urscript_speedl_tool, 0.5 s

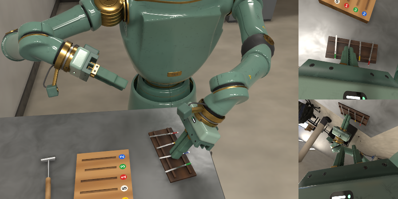R -66 436 588, 88 46 -12, -26 68 69, 24. L 69 592 514, -52 85 -13, -26 -1 97, 3. Camera 1417, 0 63 77, 100 0 0

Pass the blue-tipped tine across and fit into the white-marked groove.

speedl(in_tool([0.002, 0.002, 0.002, 0.03, 0.00, -0.02]), a=5) # right
rq_move(199) # right
speedl(in_tool([0.008, 0.002, -0.014, 0.00, 0.05, -0.06]), a=5) # left
rq_move(255) # left
